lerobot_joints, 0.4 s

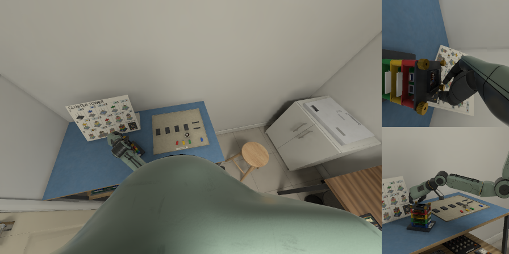R joints -41 8 95 -12 -47 -45, 590 358 156, 69 -20 -69, 29 96 0, 11, tips 19 35 148, 21 78 150, 8 53 86, -13 49 77. Torso joints 826. Base. Camera 97 -14 941, 52 -11 -85, -20 -98 0
{"j1.pos": -40.7, "j2.pos": 7.8, "j3.pos": 94.5, "j4.pos": -12.5, "j5.pos": -46.9, "j6.pos": -45.1, "grip.pos": 10, "thumb_x.pos": 19.0, "thumb_y.pos": 34.6, "thumb_z.pos": 148.2, "index_x.pos": 20.9, "index_y.pos": 77.7, "index_z.pos": 150.1, "middle_x.pos": 8.2, "middle_y.pos": 52.6, "middle_z.pos": 85.6, "ring_x.pos": -13.3, "ring_y.pos": 49.4, "ring_z.pos": 77.0, "t1.pos": 825.7, "forward.pos": 0.0, "left.pos": 0.0, "turn_left.pos": 0.0}

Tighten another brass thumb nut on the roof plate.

{"j1.pos": -33.5, "j2.pos": 6.8, "j3.pos": 95.6, "j4.pos": 13.6, "j5.pos": -47.3, "j6.pos": -76.0, "grip.pos": 10, "thumb_x.pos": 19.3, "thumb_y.pos": 34.7, "thumb_z.pos": 148.2, "index_x.pos": 20.9, "index_y.pos": 77.5, "index_z.pos": 150.3, "middle_x.pos": 8.2, "middle_y.pos": 52.6, "middle_z.pos": 88.6, "ring_x.pos": -13.3, "ring_y.pos": 48.7, "ring_z.pos": 80.2, "t1.pos": 825.7, "forward.pos": 0.0, "left.pos": 0.0, "turn_left.pos": 0.0}
